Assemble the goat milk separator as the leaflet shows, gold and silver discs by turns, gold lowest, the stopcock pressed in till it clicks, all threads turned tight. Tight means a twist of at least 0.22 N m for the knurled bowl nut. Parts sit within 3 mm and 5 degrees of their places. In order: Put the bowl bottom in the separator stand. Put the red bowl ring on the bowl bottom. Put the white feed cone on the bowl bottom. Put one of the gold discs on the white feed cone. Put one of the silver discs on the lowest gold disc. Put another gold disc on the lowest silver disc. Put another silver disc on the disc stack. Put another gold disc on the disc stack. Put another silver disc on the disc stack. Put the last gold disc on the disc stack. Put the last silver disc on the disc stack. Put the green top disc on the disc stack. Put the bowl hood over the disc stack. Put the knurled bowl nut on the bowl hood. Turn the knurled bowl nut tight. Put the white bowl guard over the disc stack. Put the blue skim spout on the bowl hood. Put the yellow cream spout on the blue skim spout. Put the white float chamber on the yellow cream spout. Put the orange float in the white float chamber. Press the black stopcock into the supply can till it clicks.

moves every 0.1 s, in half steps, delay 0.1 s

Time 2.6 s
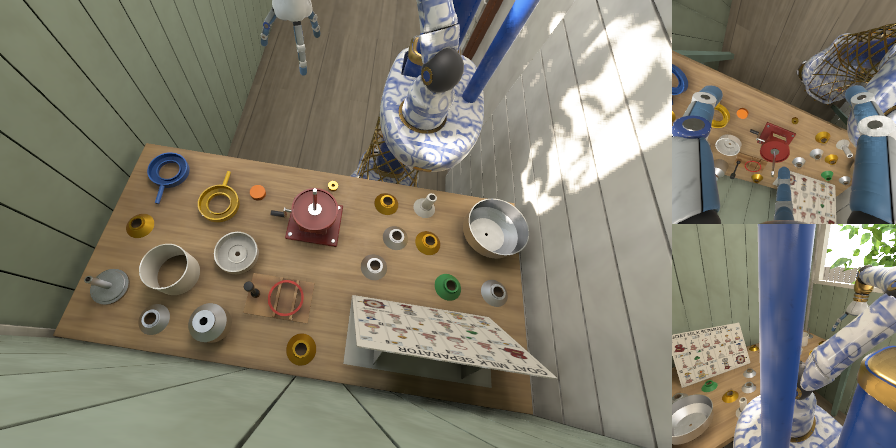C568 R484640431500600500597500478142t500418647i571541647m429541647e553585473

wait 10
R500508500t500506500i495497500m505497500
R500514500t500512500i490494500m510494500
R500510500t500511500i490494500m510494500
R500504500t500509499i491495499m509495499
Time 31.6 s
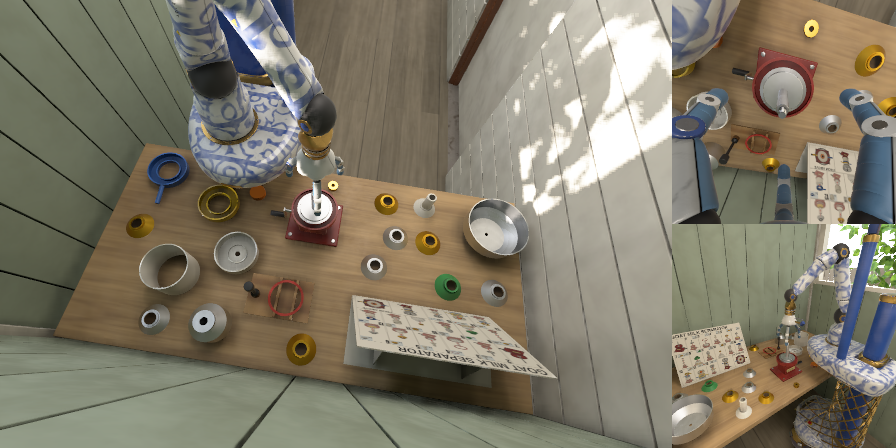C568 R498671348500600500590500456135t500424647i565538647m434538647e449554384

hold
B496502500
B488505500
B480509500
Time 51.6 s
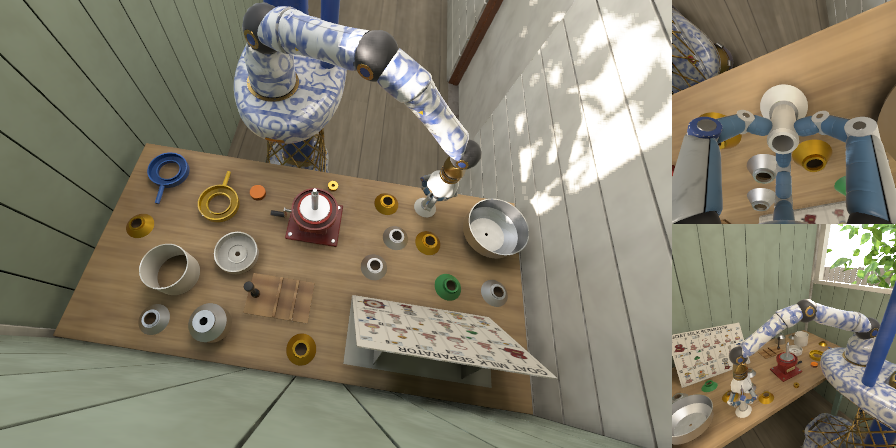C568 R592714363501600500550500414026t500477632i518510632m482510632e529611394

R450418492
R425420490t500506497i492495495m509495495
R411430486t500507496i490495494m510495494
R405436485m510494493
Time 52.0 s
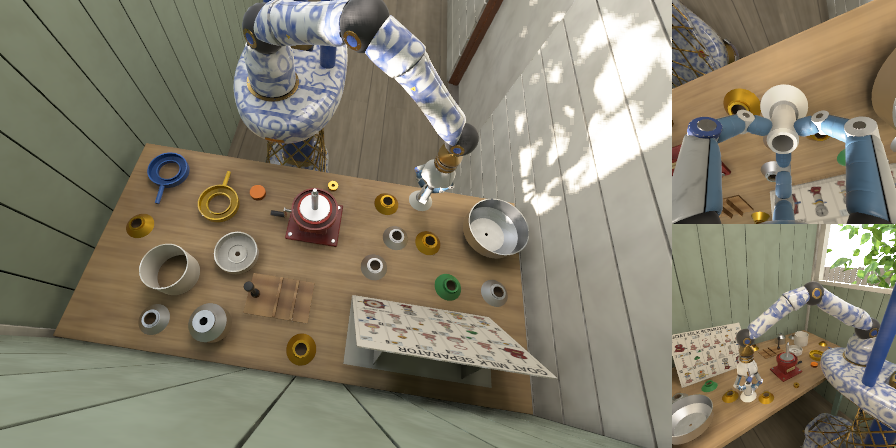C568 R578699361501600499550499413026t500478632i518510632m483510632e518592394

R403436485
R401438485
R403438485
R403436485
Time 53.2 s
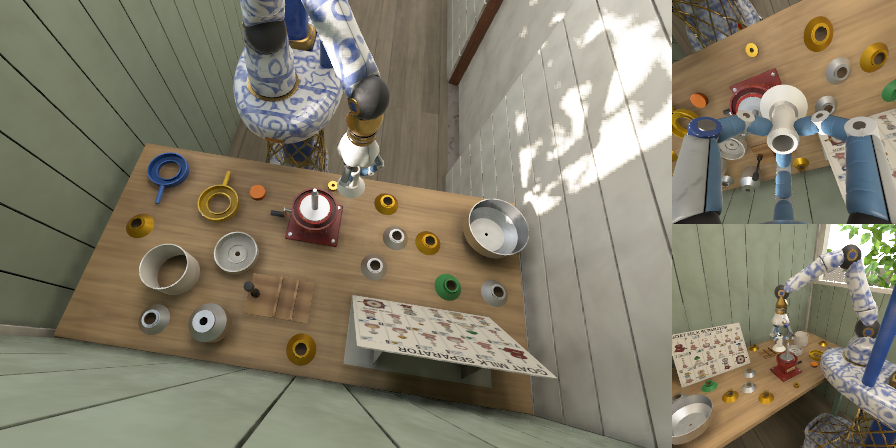C568 R516663351501600499550499414026t500478631i518510632m483510632e476559410

R397492483
R419500486
R443500491
R472500495
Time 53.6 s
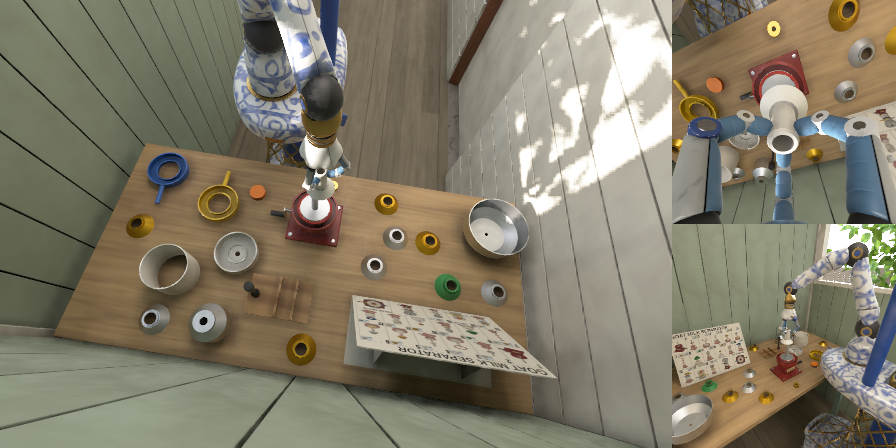C568 R499662349501600500550499414026t500478631i518510632m483510632e471557413

R490500498
R500500500
hold
hold
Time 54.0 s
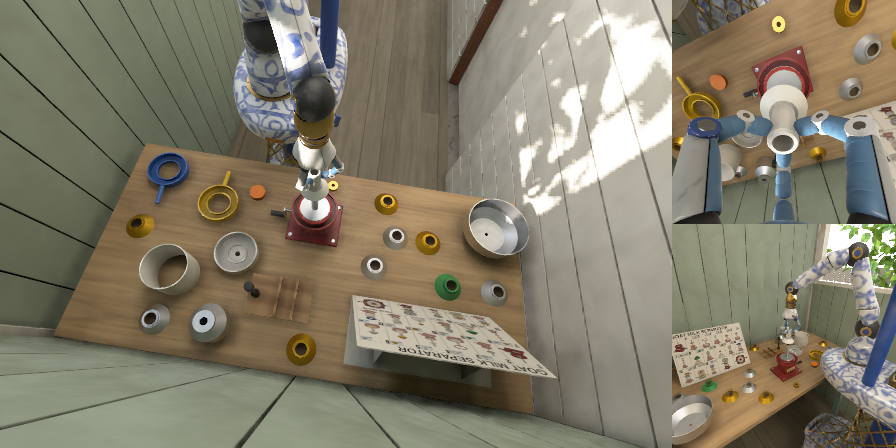C568 R498662348500600500550500413026t500478631i518510632m483510632e471557413

hold
R500518500
R502538500i490494494m509493494
R502552500
R500558500
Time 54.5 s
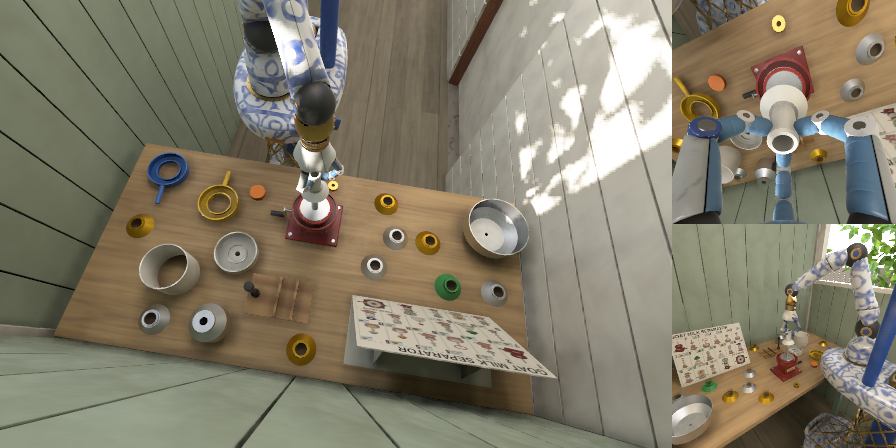C568 R498667348500600500550500414026t500478632i518510632m483510632e471559409

R500562498
R500564498
R500562500
R500560500
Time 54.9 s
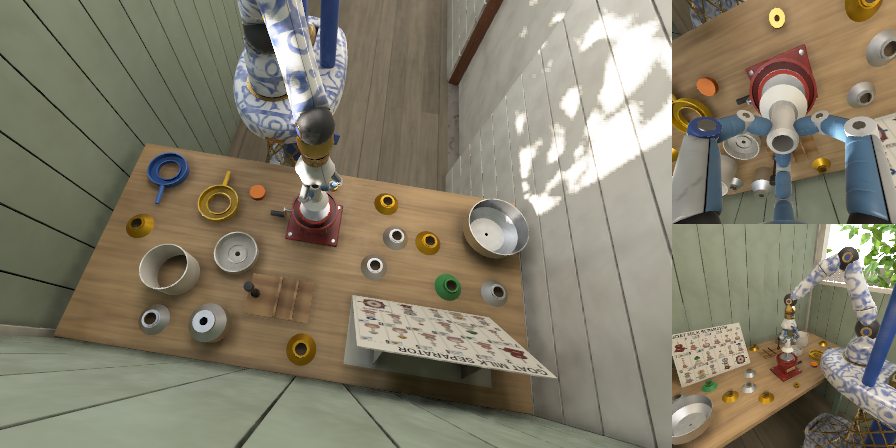C568 R498681348500600500550500413026t500477632i518509632m482509632e473563401

R500552500
R500540500
R500520500
hold
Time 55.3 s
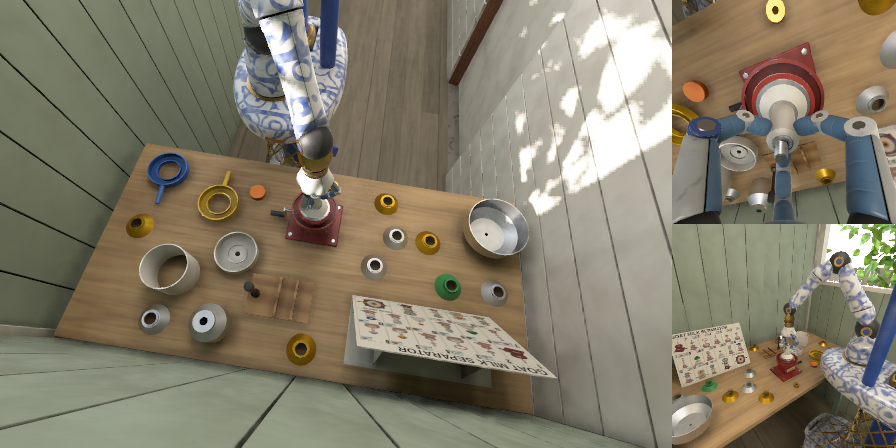C568 R498691348500600500550500414026t500477631i518509631m482509632e475566396

hold
R498504500t500504498i495497497m505497497
Rt500500501i499500500m501500500
Rt500499500i501500500m499500500
Rt500498500i501501500m498501500
R500502500t500498500i502501500m498501500
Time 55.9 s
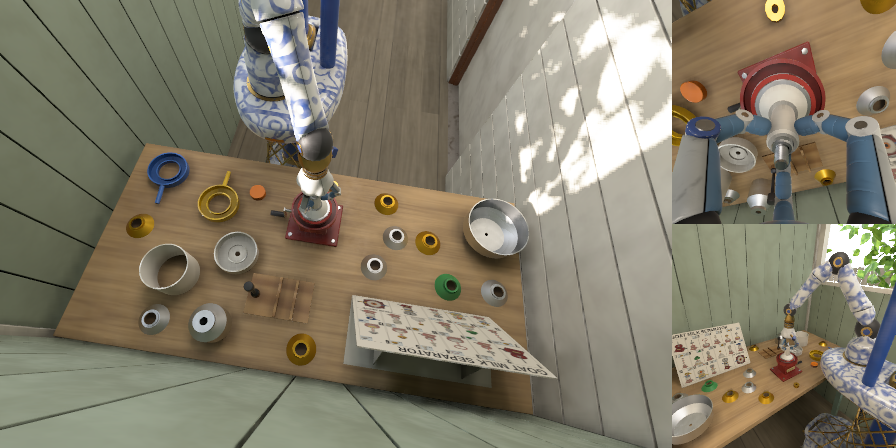C568 R498691348500600500550500414029t500476631i520510632m481510632e475567396

Rt500497500i502501500m498501500
Rt500492502i508505501m492505501
Rm492505501
Rt500495501i506504501
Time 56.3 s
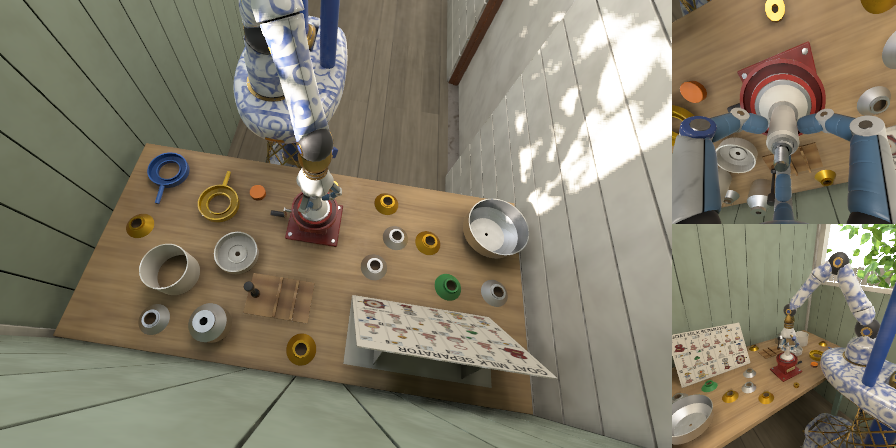C568 R498691348500600500550500413043t500469633i525514632m475513632e475567396

Rm497503501
hold
hold
R500486500
R500460500
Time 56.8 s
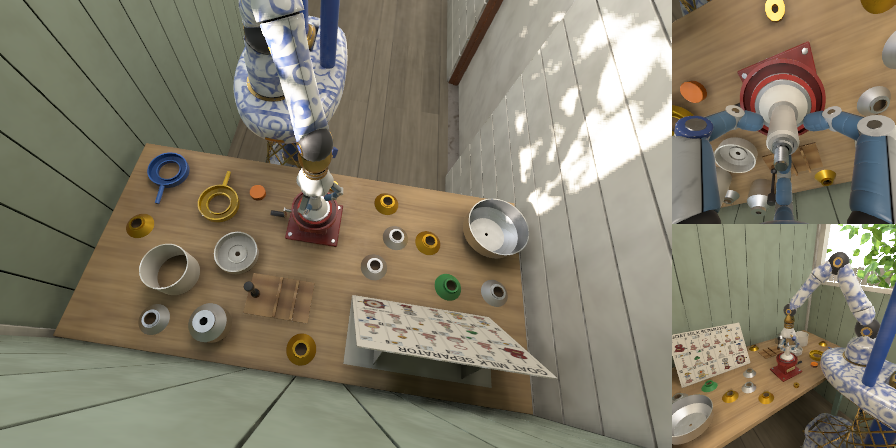C568 R498691348500600500550500413048t500467633i528515633m472516633e475566396

R504430502
R510406504
R533406510
R563426519
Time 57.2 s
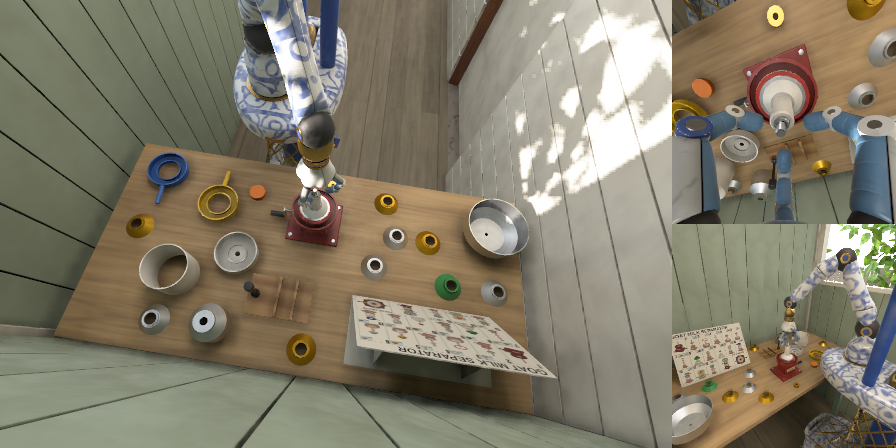C568 R499675348500600499550499413048t500467633i528515633m472516633e473560407

R589458528
R604490531
R606514531
R604532531
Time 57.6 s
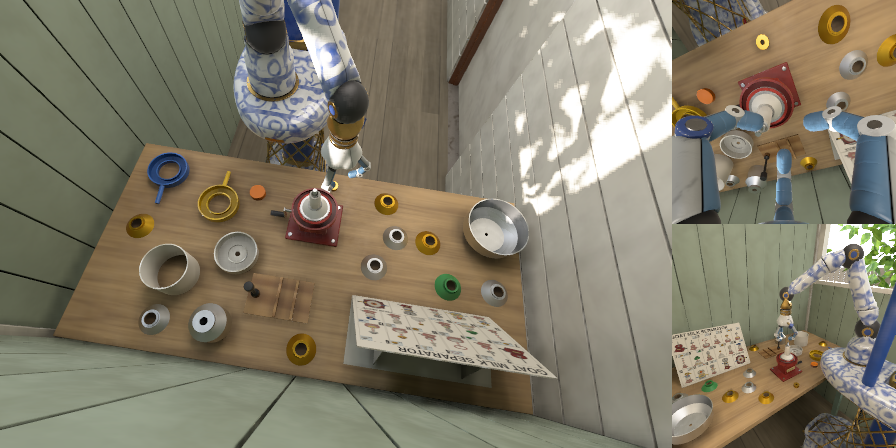C568 R518668354500600500550500413048t500467633i528515633m472516633e480561408

R600546531
R594556529
R587566526
R581574524
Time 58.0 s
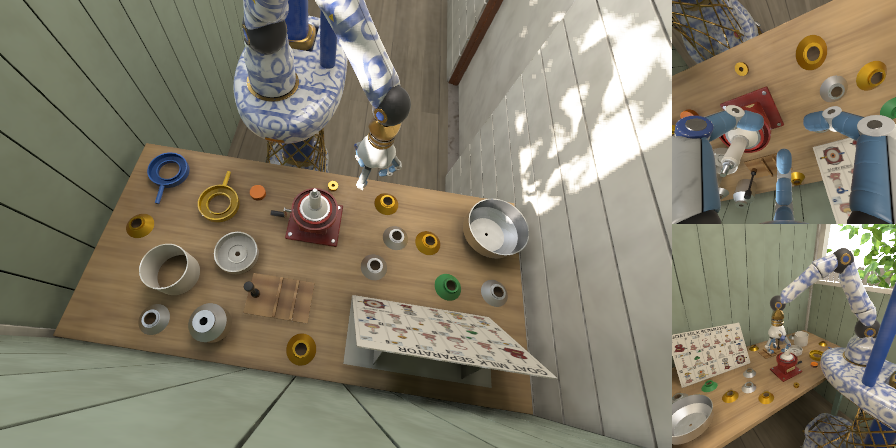C568 R539678360500600500550500413048t500467633i528515633m472516633e492568402

R571584521
R561592519
R551600516
R541604512
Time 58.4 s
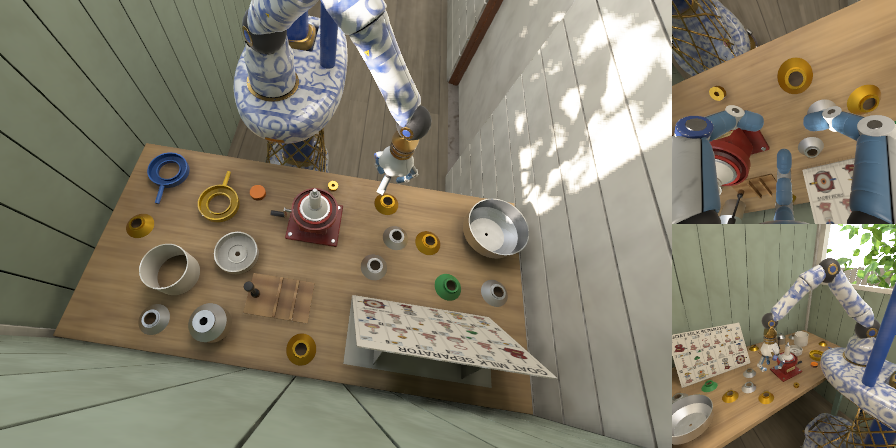C568 R554696365499600501550501413048t500467633i528515633m472516633e506580395

R530606509
R520606505
R510592502
R504568500
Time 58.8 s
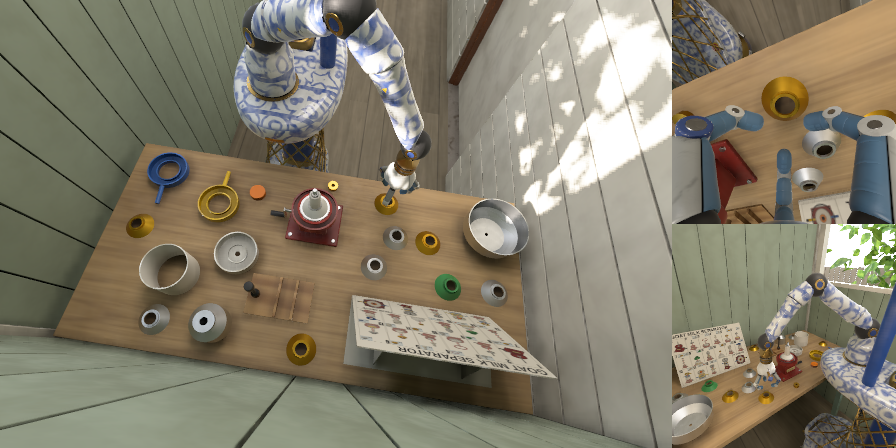C568 R560718367500600501550501413048t500467633i528515633m472516633e516594391

R500542500
hold
hold
hold
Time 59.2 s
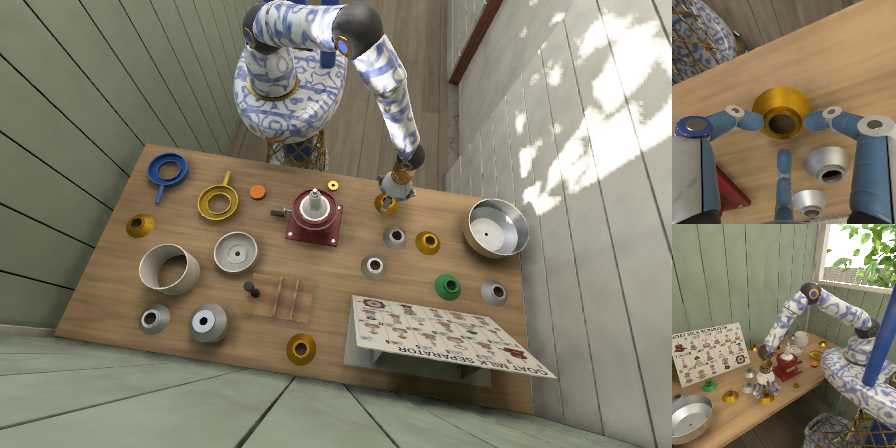C568 R560726367500600500550500414048t500467633i528515633m472516633e518598390

hold
hold
R498508500
R496516500
R496520500
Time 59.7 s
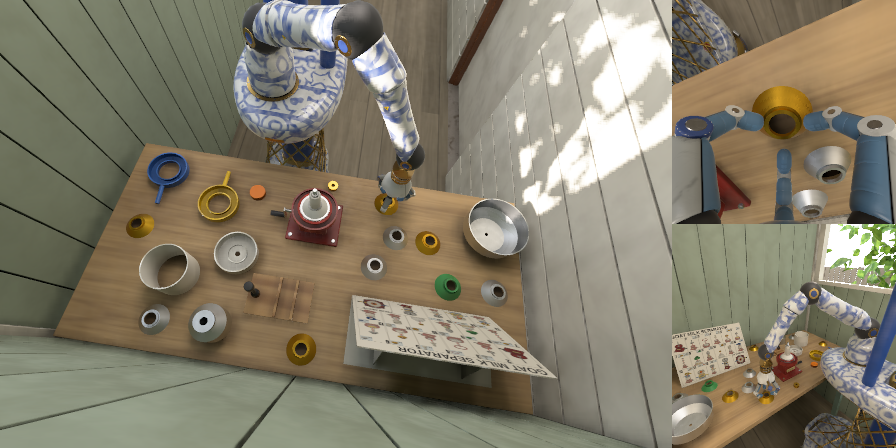C568 R560727367500600500550500414048t500467633i528515633m472516633e518599390

R498516500
hold
R500504500
hold
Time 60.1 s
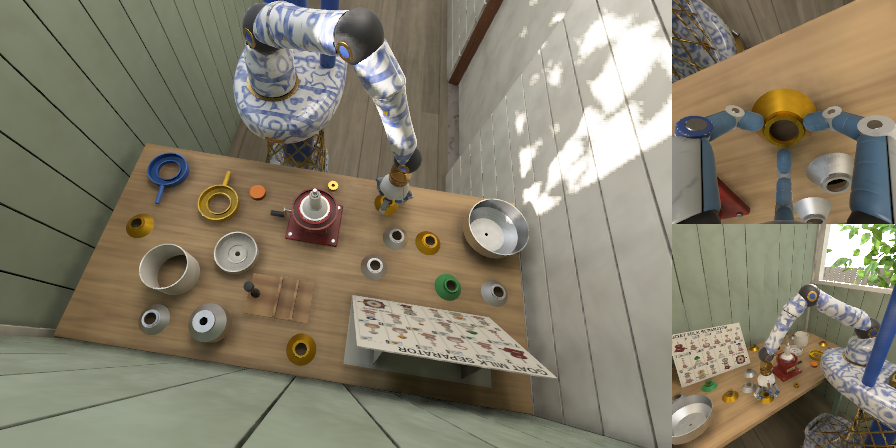C568 R559730367500600500550500414048t500467633i528515633m472516633e519600389

hold
Rt500503500i497499500m502499499
Rt500509500i493496500m507496499
Rt500501500i499500500m501499500
Rt500502498i496498498m503498498
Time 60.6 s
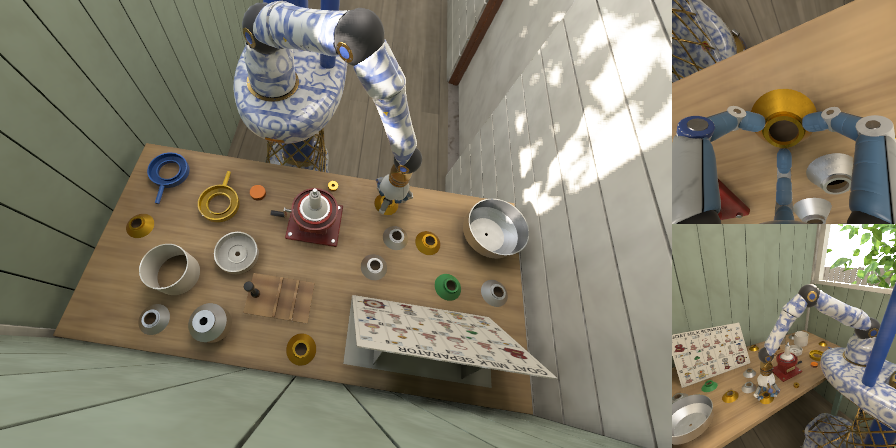C568 R559730367500600500550500414042t500471633i525514633m475515633e519600389

Ri496498497m503498497
Rt500505498i494496497m506496497
hold
hold
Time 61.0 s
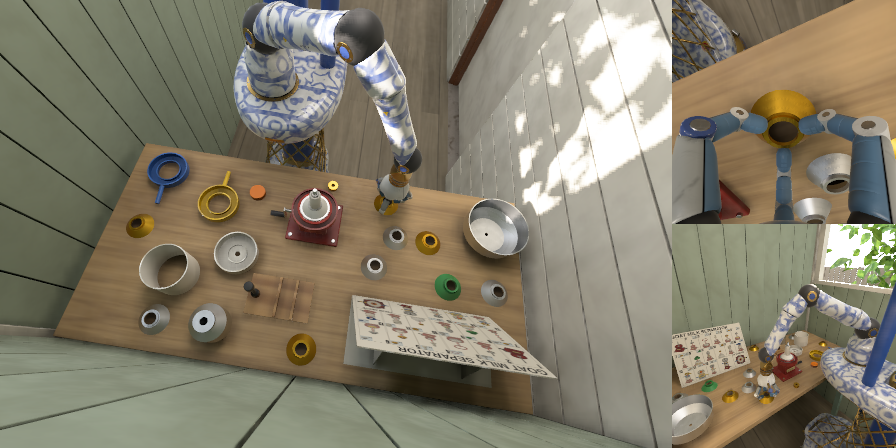C568 R559730367500600500550500414036t500473631i522513631m478513631e519600389

hold
R500484500
R498464500
R490438496t500503499i496498499
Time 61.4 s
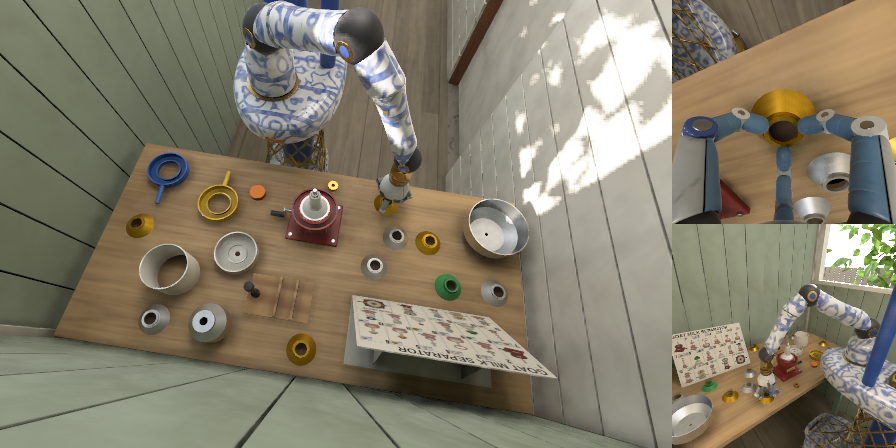C568 R559727367500600500550500414036t500473632i522512631m478513631e518597390

R478420493
R459414488t500504498i494498498m505497498
R445416483t500505498i494497497m506497497
R437420479i493497497m507496497
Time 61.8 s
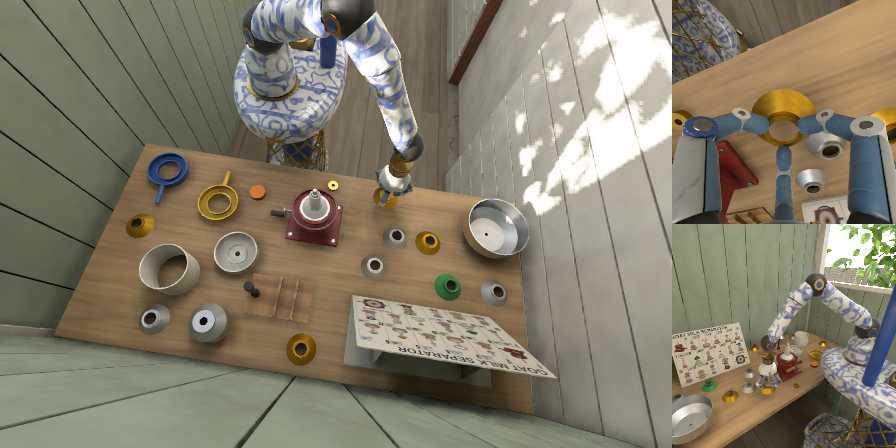C568 R553711365501600500550499413035t500474632i522512632m478513631e507584392

R435420479t500506497i492496496
R433420479m508495496
R433420479t500507497i491495495m509495495
R433422479
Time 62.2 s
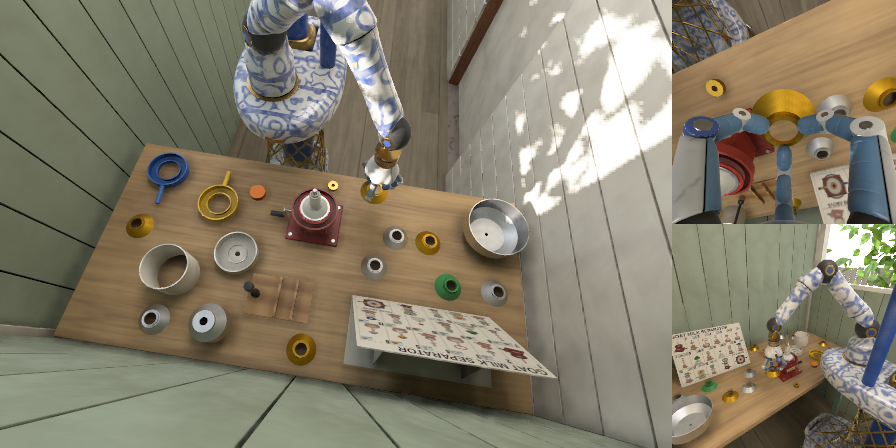C568 R539694361501600499550499414035t500474632i522512632m478513632e493571397

R433422479
R429426479
R425432476
R417446474
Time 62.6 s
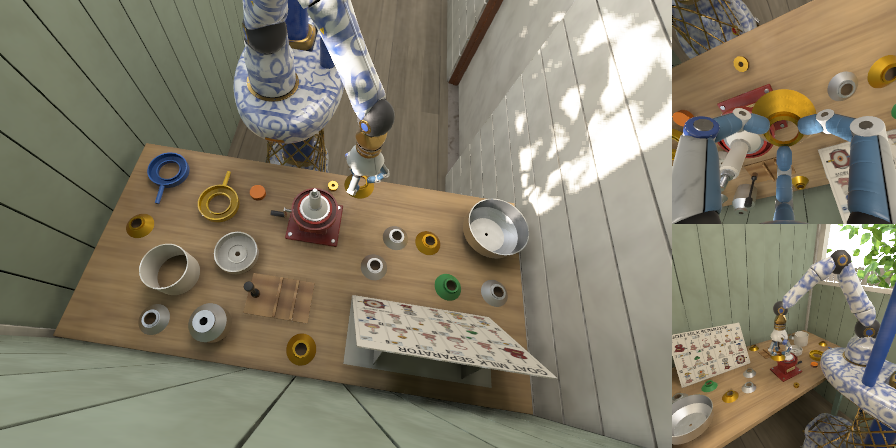C568 R525679357501600499550499414035t500474632i522513632m478513632e481563404

R410464470
R406482471
R411496472
R431500479
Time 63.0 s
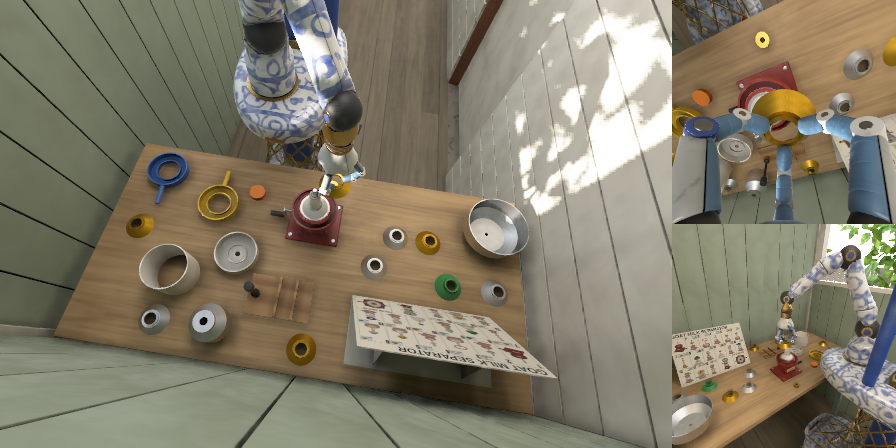C568 R506672351501600500550499414035t500474632i522513632m478513632e473560407

R453500486
R478500493
hold
hold
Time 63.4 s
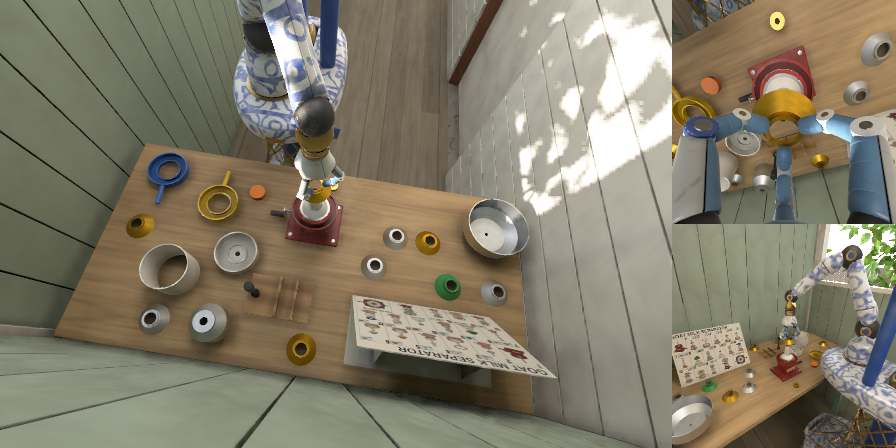C568 R498672348500600500550500413035t500474632i522513632m478513632e471560407

R500500500
hold
hold
R500516502
R500534502
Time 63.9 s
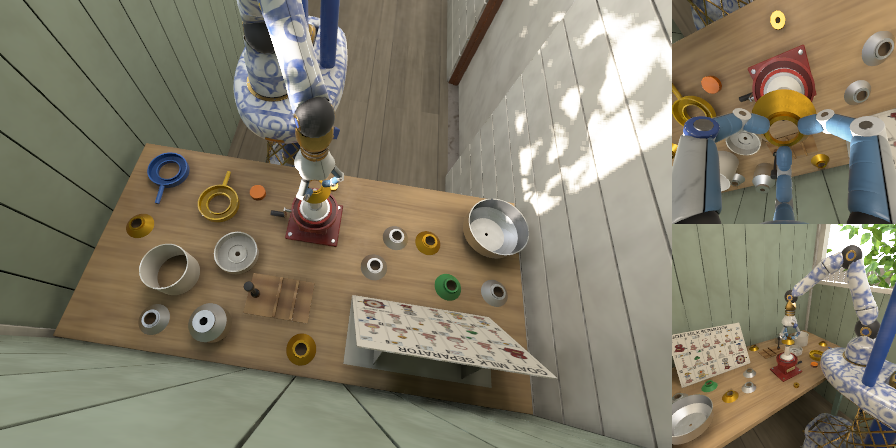C568 R498673348500600500550500413035t500474632i522513632m478513632e471560406

R500550500i490496495
R500558500
R500560500
R500558502
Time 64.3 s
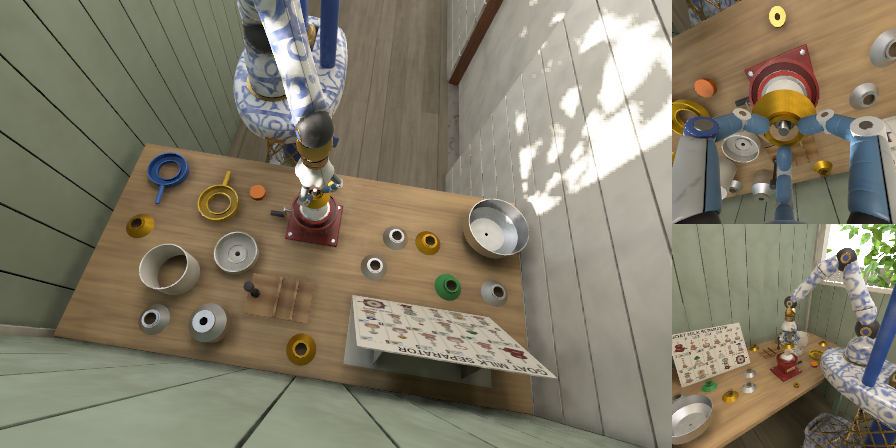C568 R498684348500600500550500413035t500474632i522513632m478513632e473564399

R500558502
R500558500
R500548500
R500536500
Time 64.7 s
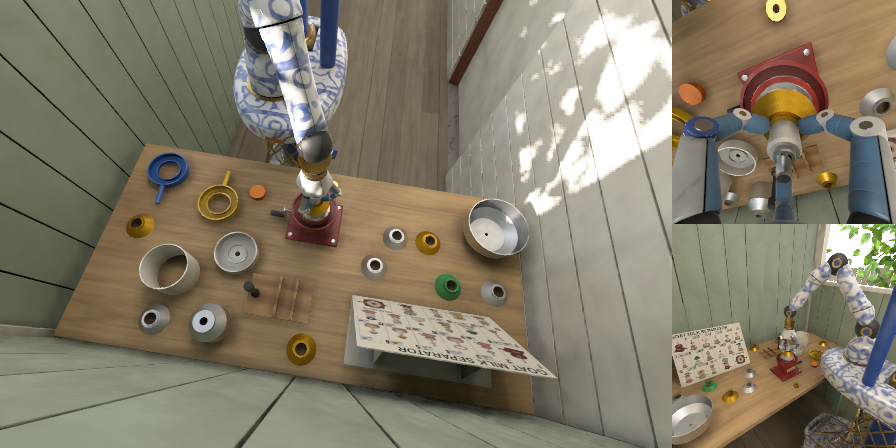C568 R498696349500600500550500413035t500474632i522513632m478513632e475569392

R500520500
hold
hold
Rt500503499i495498498m505497498
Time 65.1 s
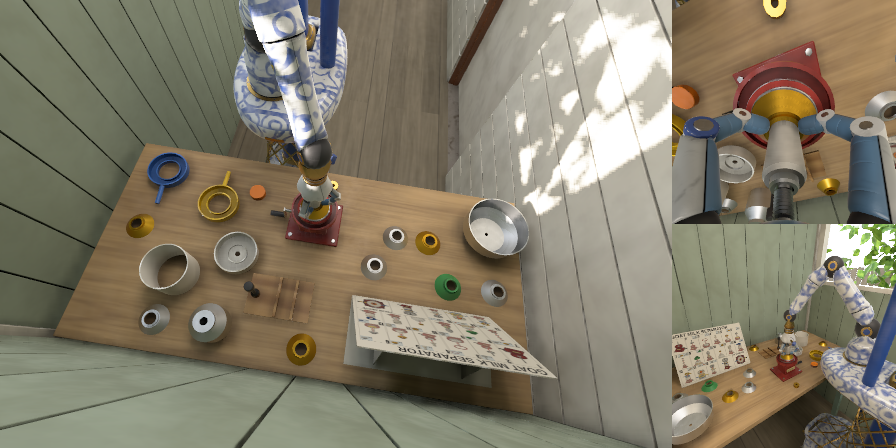C568 R498699349500600500550500414036t500474632i522513632m478513632e476570391

Rt500500501i499500500m501500500
Rt500499500i501500500m499500500
Rt500498500i502501500m498501500
Rt500497500i503502500m497502500
Rt500496500i503502500m497502500
Rt500495501i504503501m496503502
Rm497502501
